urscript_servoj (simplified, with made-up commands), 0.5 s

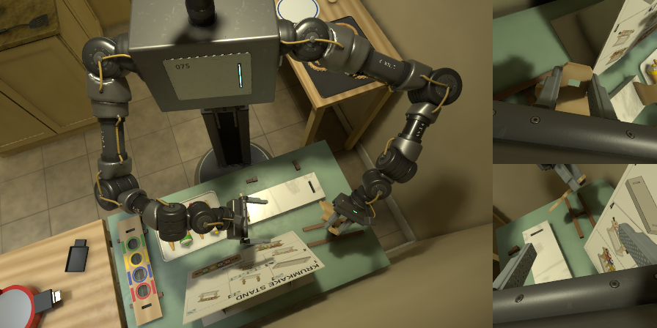R joints 47 14 -55 98 -56 -14 -127, 472 114 239, 3 86 -50, 100 -4 0, 110. L joints 49 71 -77 108 -27 -3 -89, 501 340 162, 46 -53 -72, -47 -83 31, 33. Torso joints 924. Base. Camera 642 73 1149, -37 0 -93, 8 100 -3
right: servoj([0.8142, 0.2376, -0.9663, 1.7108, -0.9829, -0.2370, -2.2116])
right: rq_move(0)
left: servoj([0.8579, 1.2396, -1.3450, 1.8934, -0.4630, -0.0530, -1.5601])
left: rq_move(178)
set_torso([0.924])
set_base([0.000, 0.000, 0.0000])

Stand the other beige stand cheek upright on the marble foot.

left: servoj([0.6575, 1.3716, -1.3677, 1.9237, -0.0675, 0.2831, -1.8749])
left: rq_move(255)
set_base([0.000, 0.000, 0.0004])
